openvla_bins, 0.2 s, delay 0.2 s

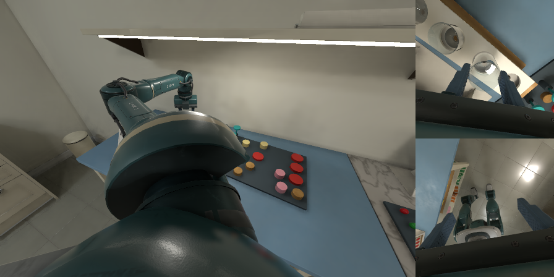R 321 217 -3, 0 78 63, 25 61 -75, 110. L -111 -116 756, -3 71 70, 100 -3 8, 51. Base. Head 75 39. Camera 571, 0 -78 -62

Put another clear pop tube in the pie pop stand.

128 128 128 128 128 128 255 128 135 134 128 128 128 104 128 128 128 128 128
